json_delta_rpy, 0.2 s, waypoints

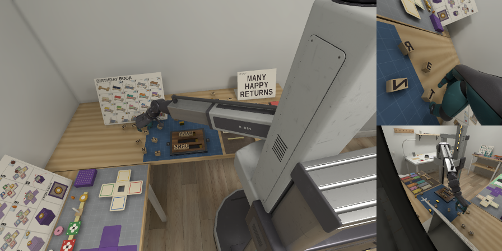R 530 614 46, 36 7 -93, -17 99 0, 21, tips 15 20 122, 15 75 123, 6 36 87, -8 31 79, -18 32 71. Base. Camera -271 419 848, 69 -6 -72, -17 -98 -8

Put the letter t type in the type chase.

{"arm": {"position": {"x": -0.6, "y": -0.1, "z": -11.5}, "grip": 0.19, "thumb": {"thumb_x": 0.0, "thumb_y": 4.0, "thumb_z": 0.0}, "index": {"index_x": 0.0, "index_y": -3.0, "index_z": 0.0}, "middle": {"middle_x": -0.1, "middle_y": 0.0, "middle_z": -0.9}, "ring": {"ring_x": 0.0, "ring_y": -0.1, "ring_z": -0.3}, "little": {"little_x": 0.2, "little_y": 0.0, "little_z": 0.7}}, "base": {"forward": 0.1, "left": 0.0, "turn_left": 0.0}}
